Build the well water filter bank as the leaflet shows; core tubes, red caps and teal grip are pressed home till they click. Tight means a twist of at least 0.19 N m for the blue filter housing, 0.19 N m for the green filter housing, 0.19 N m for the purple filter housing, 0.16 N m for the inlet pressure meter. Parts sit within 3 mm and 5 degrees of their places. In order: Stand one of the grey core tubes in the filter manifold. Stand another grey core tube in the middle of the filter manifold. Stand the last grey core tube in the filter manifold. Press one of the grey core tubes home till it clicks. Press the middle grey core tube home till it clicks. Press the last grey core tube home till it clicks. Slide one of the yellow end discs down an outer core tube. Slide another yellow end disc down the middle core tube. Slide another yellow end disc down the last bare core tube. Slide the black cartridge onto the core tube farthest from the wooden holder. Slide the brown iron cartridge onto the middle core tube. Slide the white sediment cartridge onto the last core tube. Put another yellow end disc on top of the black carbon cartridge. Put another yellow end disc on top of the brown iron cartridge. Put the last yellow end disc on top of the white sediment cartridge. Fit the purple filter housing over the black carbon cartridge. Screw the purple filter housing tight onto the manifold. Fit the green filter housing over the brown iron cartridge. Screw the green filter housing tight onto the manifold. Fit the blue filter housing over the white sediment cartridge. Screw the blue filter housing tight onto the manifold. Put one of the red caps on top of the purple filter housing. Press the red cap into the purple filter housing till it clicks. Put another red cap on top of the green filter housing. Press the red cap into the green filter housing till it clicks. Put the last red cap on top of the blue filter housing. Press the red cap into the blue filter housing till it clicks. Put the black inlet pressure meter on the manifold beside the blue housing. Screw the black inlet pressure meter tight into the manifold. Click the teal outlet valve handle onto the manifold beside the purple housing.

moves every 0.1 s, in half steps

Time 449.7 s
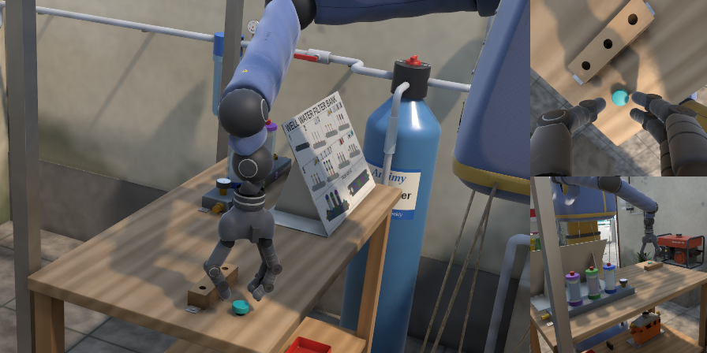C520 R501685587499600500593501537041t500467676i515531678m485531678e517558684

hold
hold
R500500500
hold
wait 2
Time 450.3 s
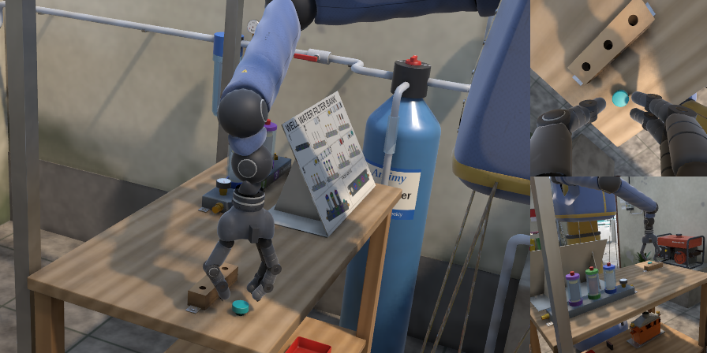C520 R501685587499600500593501536041t500467676i515531678m485531678e517558685

R500512497t500501500i500499500m500499500
R501528499t500505499i500495499m500496499
R501536499t500501500i500498500m500499500
R500532500t500505499i500495499m500495499
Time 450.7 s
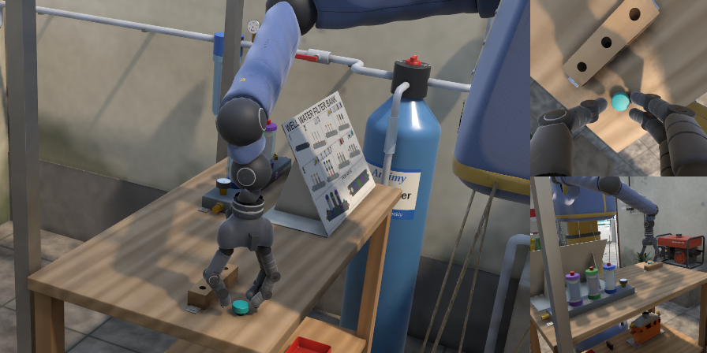C520 R501690587500600500593500536035t500470676i515528678m485529678e518561684

R501520499t500503501i500496501m500496501
R501508499
Rt500503501i500496501m500496501
Rt500505500i500494500m500495500
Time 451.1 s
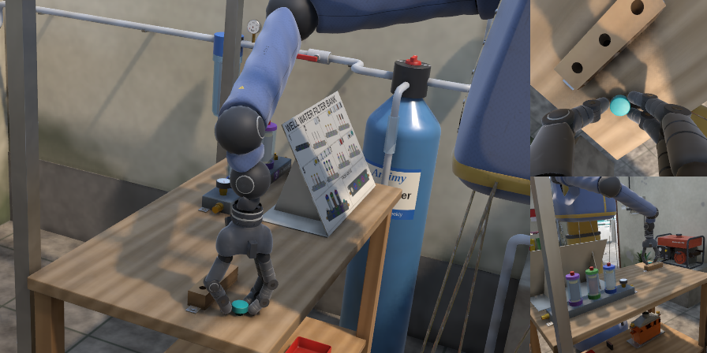C520 R501693587500600500593500537029t500473677i515524679m485525678e518563684

Rt500505500i500494500m500494500
Rt500501499i500498499m500499499
Rt500506498i500495498m500495498
Rt500511496i500492497m500492497
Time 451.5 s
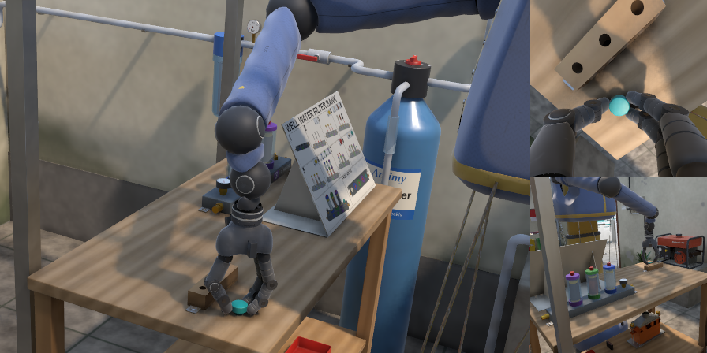C520 R501693587499600500593501537025t500475677i515521678m485522678e518563684

Rt500515495i500489496m500489497
hold
R501496499i500489496m500489496
R501484499
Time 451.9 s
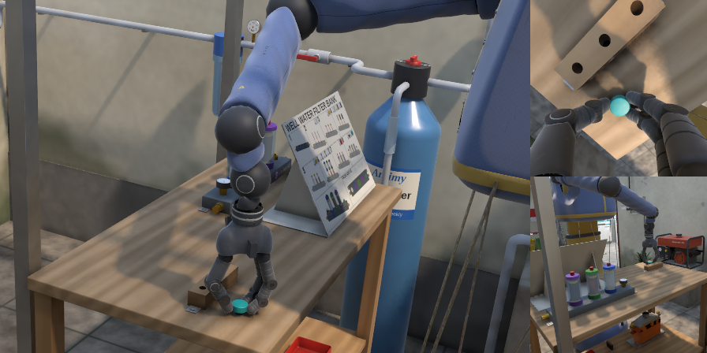C520 R501693587499600500593501536023t500476676i515521678m485522678e518563684

R501468499
R501446499500502500500
R501426504500504500500
R499406520501506499500e497436530
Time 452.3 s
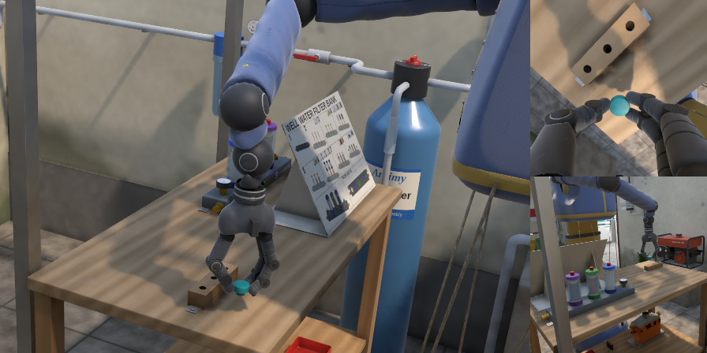C520 R501682588499600500594501535023t500476676i515521678m485522678e518557686

R495400537501508499500e503428545
R490404558501508499500e514432563
R489420577501508499500e523432576
R487440593500508497500e527410578
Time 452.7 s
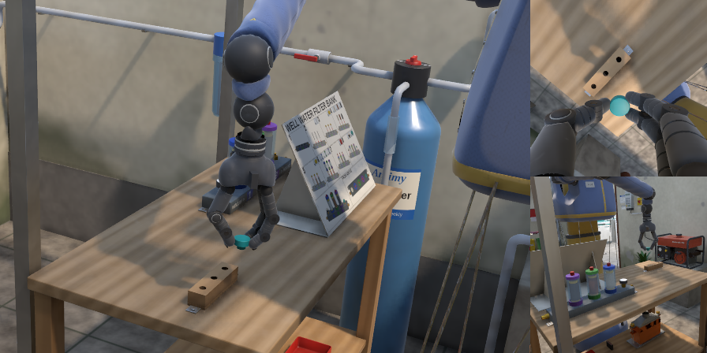C520 R499661603499600500596501529022t500476676i515520678m485522678e520542698

R485456603500508497500e536422581
R484470607500510500500e545450586
R485482611500510500500
R485486611501510499500
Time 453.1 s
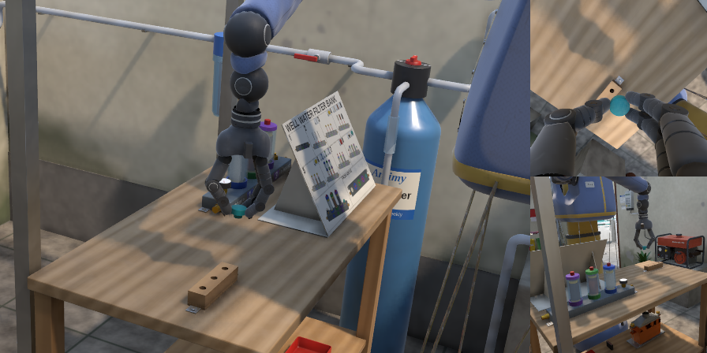C520 R496656626499600499597501522022t500476676i515520678m485522678e530529716

R485486611501512499500
R483486610501512499500
R483486610501512501500
R485486611501510501500e561482567
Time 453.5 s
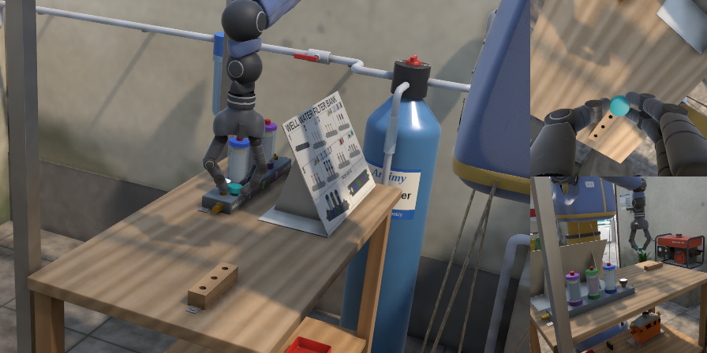C520 R493654650499600500599501514022t500476676i515520678m485522678e543526733

R486486613500510500500
R485484611501512499500
R488486611503512500500
R490486611501512501500
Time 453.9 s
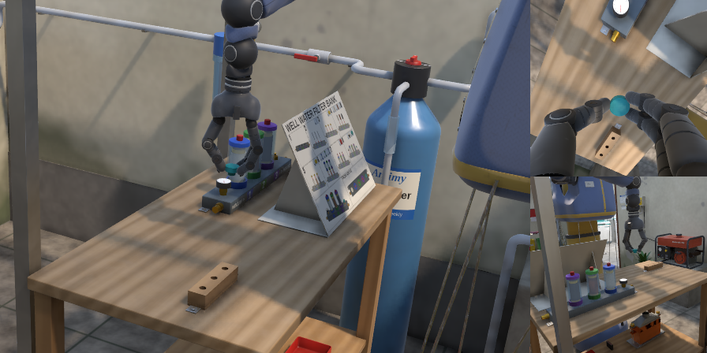C520 R490651675500600500600500506022t500476676i515520678m485522678e556523745

R495486610501512501500e564486553
R499484612501512499500
R505484612501512499500
R510486610501512501500
